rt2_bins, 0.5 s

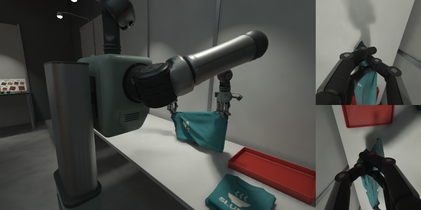R 663 -189 291, 24 0 -97, -97 0 -24, 1, tips 0 -7 145, 23 -9 141, 0 12 148, -23 -1 145. L 664 220 215, 24 0 -97, 97 0 24, 0, tips 0 4 143, 23 7 141, 0 -12 150, -23 7 142. Base. Camera -220 -568 533, 65 72 -22, 74 -67 1

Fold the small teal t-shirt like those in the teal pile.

0 128 128 128 128 128 128 255 128 128 128 128 128 128 128 128 128 128 128 128 128 128 128 128 128 128 255 128 128 128 128 128 128 128 128 128 128 128 128 128 128 128
